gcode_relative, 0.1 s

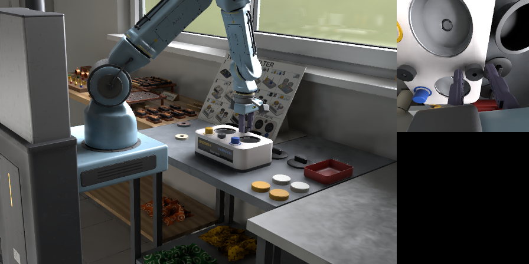R 492 -86 99, 1 1 -100, 98 18 1, 34. Base. Camera -598 -1191 556, 61 74 -29, 78 -63 2

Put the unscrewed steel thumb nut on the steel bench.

G91 G1 X0.6 Y4.3 Z0.1 A0.1 B0.0 C-13.0 S34.1
